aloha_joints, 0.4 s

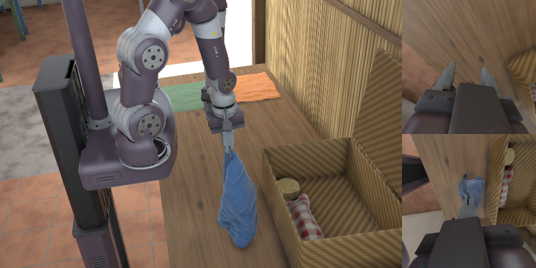R joints -26 14 18 135 3 10 -72, 296 -74 309, 5 4 -100, 100 7 6, 2. L joints 15 50 -6 142 -2 -5 34, 315 255 210, -1 -1 -100, 72 -69 0, 61. Torso joints 892. Base. Camera 120 -1064 1011, 8 83 -54, 99 -15 -8
[0.257, 0.876, -0.105, 2.472, -0.035, -0.092, 0.589, 0.65, -0.445, 0.238, 0.312, 2.360, 0.054, 0.166, -1.248, 0.03, 0.892, 0.000, 0.000, 0.000]

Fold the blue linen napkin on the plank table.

[0.257, 0.876, -0.105, 2.471, -0.038, -0.092, 0.591, 0.65, -0.559, 0.100, 0.219, 2.383, 0.019, 0.299, -1.099, 0.06, 0.893, 0.000, 0.000, 0.000]
